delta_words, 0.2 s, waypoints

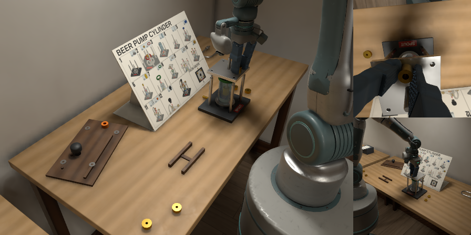R 200 519 914, -1 100 0, -83 -1 -55, 19. Base. Camera 695, 0 62 78, 100 0 0

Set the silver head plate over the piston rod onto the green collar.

R down 2 tipaway 0 close 10 B500500500
